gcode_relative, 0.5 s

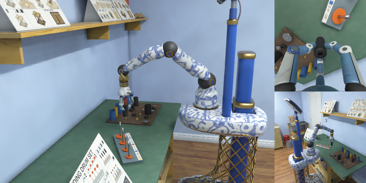R 573 125 170, 0 0 -100, 95 32 0, 25, tips 0 -20 146, 18 10 146, -17 10 145. Base. Camera 43 1728 772, 26 -93 -28, -97 -26 -3

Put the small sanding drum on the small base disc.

G91 G1 X-34.7 Y109.7 Z20.8 A0.0 B0.0 C0.0 S9.9
